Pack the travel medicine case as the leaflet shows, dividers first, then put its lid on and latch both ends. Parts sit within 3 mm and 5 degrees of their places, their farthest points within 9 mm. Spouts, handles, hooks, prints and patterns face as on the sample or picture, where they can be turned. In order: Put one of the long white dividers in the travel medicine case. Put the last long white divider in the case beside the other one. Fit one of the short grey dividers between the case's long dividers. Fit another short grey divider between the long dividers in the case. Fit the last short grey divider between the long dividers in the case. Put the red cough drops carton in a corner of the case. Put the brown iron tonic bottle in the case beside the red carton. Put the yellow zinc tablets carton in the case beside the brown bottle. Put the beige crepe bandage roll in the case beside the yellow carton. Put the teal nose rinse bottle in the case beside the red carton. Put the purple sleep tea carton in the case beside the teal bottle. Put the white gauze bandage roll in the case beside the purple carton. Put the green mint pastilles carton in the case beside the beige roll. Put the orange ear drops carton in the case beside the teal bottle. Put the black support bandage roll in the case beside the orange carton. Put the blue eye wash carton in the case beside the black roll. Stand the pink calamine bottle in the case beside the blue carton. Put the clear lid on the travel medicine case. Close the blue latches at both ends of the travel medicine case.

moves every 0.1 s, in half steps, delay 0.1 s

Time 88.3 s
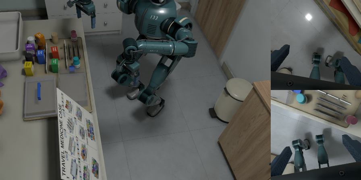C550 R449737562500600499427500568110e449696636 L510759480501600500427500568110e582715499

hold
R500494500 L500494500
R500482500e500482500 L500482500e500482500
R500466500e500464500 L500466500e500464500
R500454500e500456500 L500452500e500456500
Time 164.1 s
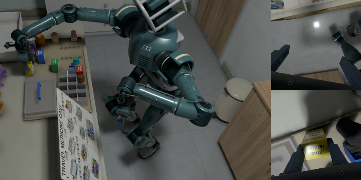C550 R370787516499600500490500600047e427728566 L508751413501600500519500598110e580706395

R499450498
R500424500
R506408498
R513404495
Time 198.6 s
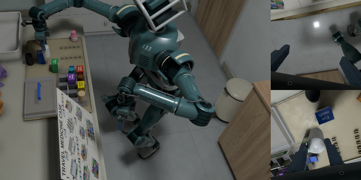C550 R395763531499600500492500600038e434722595 L508751413501600500519500598110e580705395

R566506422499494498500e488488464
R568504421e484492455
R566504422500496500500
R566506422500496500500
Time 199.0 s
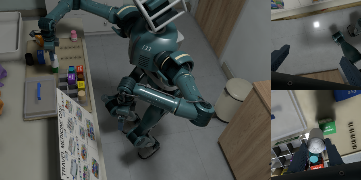C550 R410764514500600500488500599038e431721587 L508751413501600500519500598110e580706395

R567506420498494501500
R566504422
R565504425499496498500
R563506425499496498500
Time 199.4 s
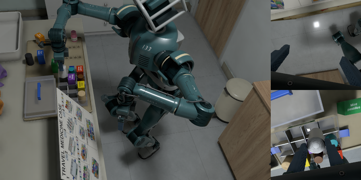C550 R425765497499600499485500599039e428720573 L508751413501600500519500598110e580706395

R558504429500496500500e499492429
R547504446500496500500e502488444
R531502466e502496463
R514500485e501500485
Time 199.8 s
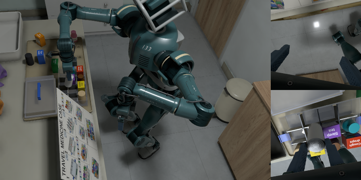C550 R436766483499600500482500598039e427719558 L508751413501600500519500598110e580706395

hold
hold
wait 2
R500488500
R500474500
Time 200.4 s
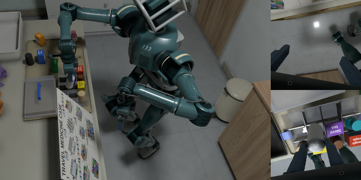C550 R437766482499600500482500598038e427719556 L508751413501600500519500598110e580706395

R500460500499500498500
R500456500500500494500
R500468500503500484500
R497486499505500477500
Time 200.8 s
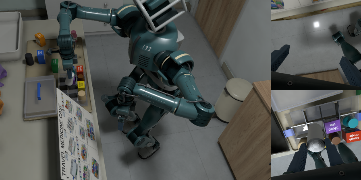C550 R437759482502600500482501598038e428716556 L508751413501600500519500598110e580706395

R497508499506500475500
R500522500505500477500
R500528500502500487500
R500526500
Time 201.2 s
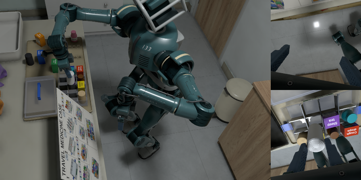C550 R437759482519598503482500598038e428719554 L508751413501600500519500598110e580706395

R500516500
hold
hold
hold
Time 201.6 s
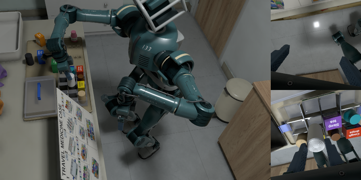C550 R437763482521598503482501598038e427721554 L508751413501600500519500598110e580706395

R500516500
R500534500
R500550500
R500558500
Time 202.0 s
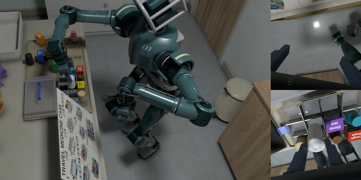C550 R437768482521598503482500598038e427722554 L508751413501600500519500598110e580706395

R500560500
R501554502
R501540502
R498528501500500500510
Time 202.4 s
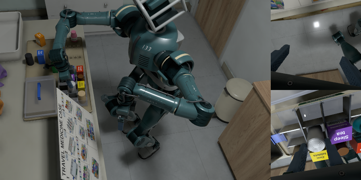C550 R437780482521598503482500598038e427728555 L508751413501600500519500598110e580706395

R500516500502500499506
hold
hold
hold
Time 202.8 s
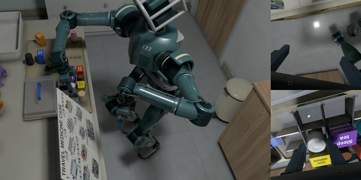C550 R437783482521598504482500598044e427730555 L508751413501600500519500598110e580706395

hold
R499488498
R498476501
R498464511498498505500
R496458525497498510508
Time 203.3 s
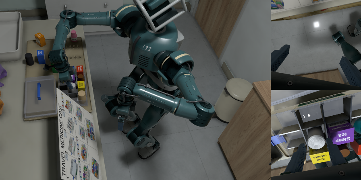C550 R437779482521598504482500598044e427729555 L508751413501600500519500598110e580706395

R490472546496498520500e498474549
R487496560495496527500e500482568
R487506553495496523500e503488563
R492508539497498516500e504496541
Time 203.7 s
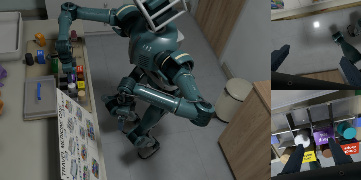C550 R435775493505600500480501598052e427724565 L508751413501600500519500598110e580706395

R498502518
hold
hold
hold
R500514500
